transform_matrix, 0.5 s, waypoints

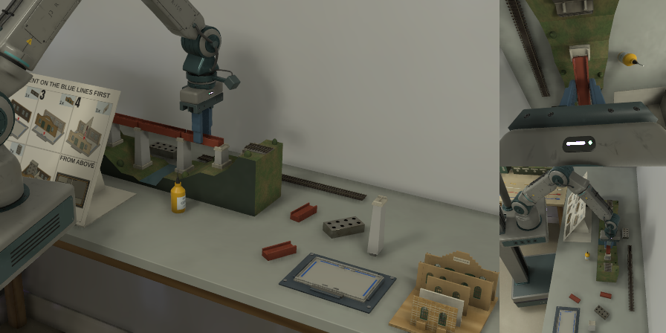R 535 -252 136, 0 -1 -100, -98 22 0, 25. Camera -1038 -855 788, 88 27 -40, 30 -95 2
matrix: -0.218 -0.976 -0.004 0.535 -0.976 0.218 -0.007 -0.252 0.008 0.003 -1.000 0.136; gripper: 0.025

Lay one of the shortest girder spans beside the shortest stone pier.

matrix: -0.218 -0.976 -0.007 0.535 -0.976 0.218 -0.008 -0.252 0.009 0.005 -1.000 0.149; gripper: 0.040
